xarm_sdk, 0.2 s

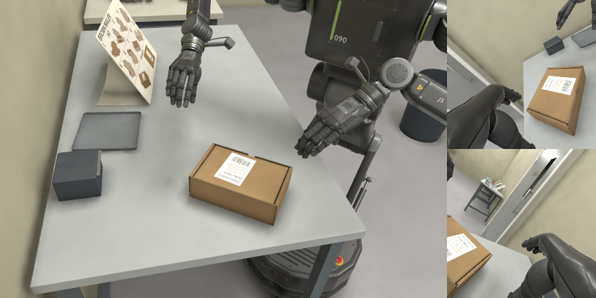R 418 -315 1011, 43 20 -88, 80 38 47, 96, tips 15 -12 123, 21 105 124, 4 107 125, -12 107 122, -28 105 102. L 374 48 1011, 11 -16 -98, -86 47 -17, 96, tips 15 12 123, 21 -103 125, 4 -107 126, -12 -107 122, -28 -104 102. Base. Camera 1062 210 1551, -64 -40 -65, -56 83 4
right.set_servo_cartesian([418.0, -315.3, 1010.8, 152.0, 0.0, 115.1])
right.set_gripper_position(850)
right.move_thumb(14.8, -12.4, 122.9)
right.move_index(21.0, 105.4, 124.3)
right.move_middle(3.8, 106.6, 125.4)
right.move_ring(-12.3, 106.6, 121.7)
right.move_little(-28.0, 104.5, 102.1)
left.set_servo_cartesian([373.8, 47.7, 1010.9, -170.0, -4.8, -119.6])
left.set_gripper_position(850)
left.move_thumb(15.1, 11.9, 123.1)
left.move_index(20.8, -102.9, 125.1)
left.move_middle(3.7, -106.7, 125.5)
left.move_ring(-12.5, -106.7, 121.5)
left.move_little(-28.1, -104.2, 102.0)
base.move(0.0, 0.0, 0.0)

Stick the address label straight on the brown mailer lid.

finish()
